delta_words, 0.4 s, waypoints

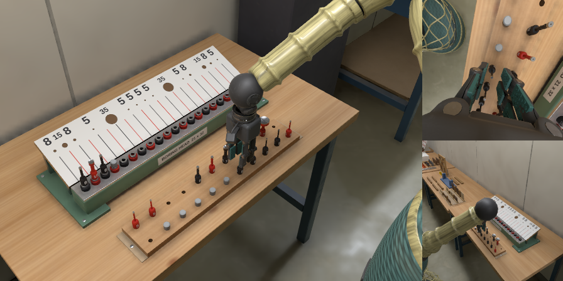R 87 946 899, -1 100 0, -70 0 72, 30. Base. Camera 1043, 0 70 71, 100 0 0

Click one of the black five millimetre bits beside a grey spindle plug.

R down 54 near 2 tipaway 0 B500500500
